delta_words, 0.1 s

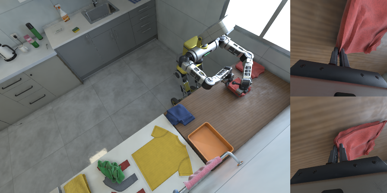R 669 1277 824, 28 95 -16, 82 -15 55, 7. L 749 1277 705, 19 98 0, 82 -16 55, 8. Base. Camera 1345, -12 86 50, 99 14 0

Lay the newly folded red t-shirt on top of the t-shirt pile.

R right 5 up 17 away 3 tipaway 0 close 1 L right 6 up 17 away 4 tipaway 0 close 2 B500500500
